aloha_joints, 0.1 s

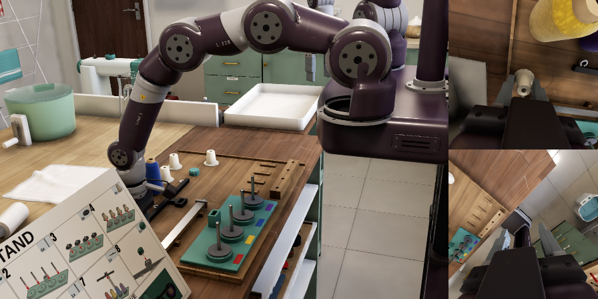R joints 51 1 41 109 0 29 -16, 245 -418 279, -1 1 -100, -57 -82 0, 62. L joints 6 71 19 62 1 27 -7, 522 237 38, 0 -1 -100, 0 -100 1, 39. Torso joints 910. Base. Camera -40 1059 650, 35 -86 -38, -93 -36 -4
[0.108, 1.241, 0.340, 1.088, 0.014, 0.470, -0.120, 0.42, 0.892, 0.023, 0.723, 1.900, -0.005, 0.510, -0.278, 0.66, 0.910, 0.000, 0.000, 0.000]

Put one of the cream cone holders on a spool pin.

[0.109, 1.245, 0.338, 1.084, 0.012, 0.472, -0.119, 0.00, 0.891, 0.024, 0.723, 1.900, -0.006, 0.510, -0.277, 0.66, 0.910, 0.000, 0.000, 0.000]
